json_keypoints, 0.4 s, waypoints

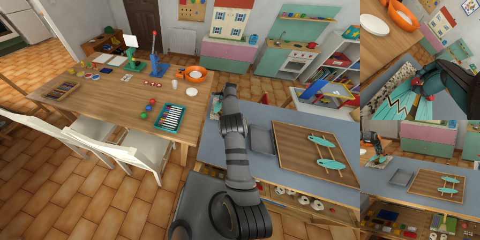R 706 105 60, 0 0 -100, 100 0 0, 15, tips 14 25 104, 19 52 105, 4 52 106. Base. Camera 11 183 671, 57 19 -80, 32 -95 0
{"arm": {"points": [705.6, 105.1, 179.7, 688.5, 105.3, 59.6, 723.5, 105.2, 59.7], "thumb": [13.8, 24.8, 103.9], "index": [19.3, 52.4, 105.2], "middle": [4.0, 52.2, 105.5]}, "base": [0.0, 0.0, 0.000]}

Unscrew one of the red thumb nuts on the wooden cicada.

{"arm": {"points": [664.3, 96.9, 178.6, 653.8, 96.2, 58.6, 673.9, 97.0, 58.5], "thumb": [17.0, 57.9, 88.1], "index": [16.4, 26.1, 92.2], "middle": [4.2, 36.8, 98.4]}}
